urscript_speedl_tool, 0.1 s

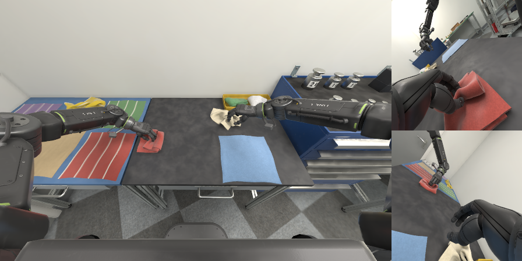R 175 446 428, -34 93 15, -84 -37 40, 20, tips 13 23 105, 20 56 106, 5 55 105, -8 34 55, -18 33 50. L -236 547 394, 18 98 -1, -98 18 5, 11, tips 13 -31 103, 19 -55 105, 6 -54 104, -8 -34 51, -18 -33 46. Base. Head 0 50. Camera 1377, 0 77 64, 100 0 0

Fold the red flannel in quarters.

speedl(in_tool([0.000, 0.000, 0.000, 0.00, 0.00, 0.00]), a=5) # right
rq_move(192) # right
set_thumb([0.000, 0.000, 0.000]) # right
set_index([0.000, 0.000, 0.000]) # right
set_middle([0.000, 0.000, 0.000]) # right
set_ring([0.000, 0.000, 0.000]) # right
set_little([0.000, 0.000, 0.000]) # right
speedl(in_tool([0.001, 0.053, -0.027, 0.00, 0.00, 0.00]), a=5) # left
rq_move(213) # left
set_thumb([0.000, 0.010, 0.002]) # left
set_index([0.000, 0.000, 0.000]) # left
set_middle([0.000, -0.008, 0.013]) # left
set_ring([0.000, 0.000, 0.000]) # left
set_little([0.000, 0.000, 0.000]) # left
set_base([0.000, 0.000, 0.00])
set_head([0.00, 0.00])
